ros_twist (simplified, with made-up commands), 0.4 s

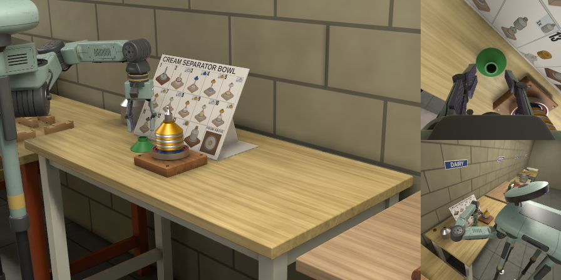R 572 -54 79, 0 0 -100, 71 -71 0, 58. Base. Camera -437 -1724 645, 58 75 -31, 79 -62 -3

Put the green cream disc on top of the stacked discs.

twist: {linear: {x: 0.003, y: 0.001, z: -0.033}, angular: {x: 0.00, y: 0.00, z: 0.00}}
gripper: {position: 0.043}
cmd_vel: {linear: {x: 0.000, y: 0.000}, angular: {z: 0.000}}
